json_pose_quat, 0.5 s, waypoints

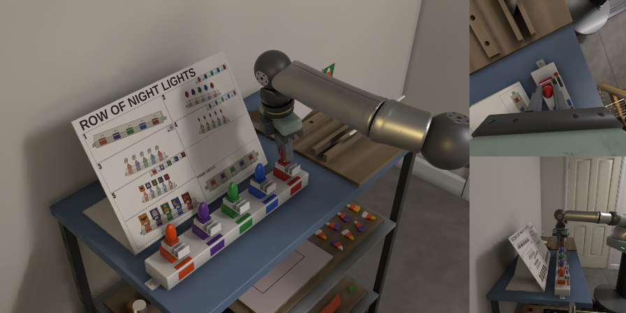R 686 39 963, -14 -12 -98, -68 73 1, 20. Base. Camera 493 1015 1703, 24 -76 -61, -95 -30 0
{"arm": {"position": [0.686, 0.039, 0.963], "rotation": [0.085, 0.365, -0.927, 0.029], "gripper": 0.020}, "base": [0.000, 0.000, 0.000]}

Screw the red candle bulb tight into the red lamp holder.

{"arm": {"position": [0.687, 0.039, 0.961], "rotation": [0.081, 0.342, -0.936, 0.030], "gripper": 0.035}}
